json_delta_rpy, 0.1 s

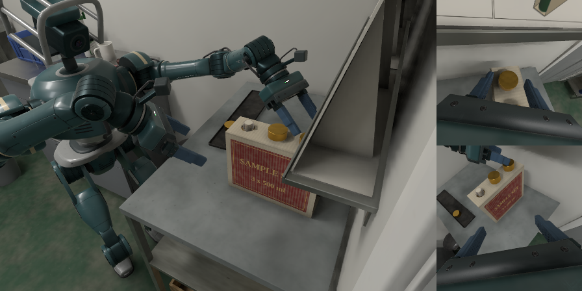R 590 21 287, 28 65 -71, 92 -39 1, 105. L 711 273 261, 77 -7 -64, -10 -99 -1, 66. Base. Camera 983 -248 656, -59 52 -63, 70 72 -6

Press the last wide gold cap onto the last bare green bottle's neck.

{"left": {"position": {"x": -20.5, "y": 7.8, "z": 2.7}, "rotation": {"roll": 0.2, "pitch": 0.4, "yaw": -1.4}}}
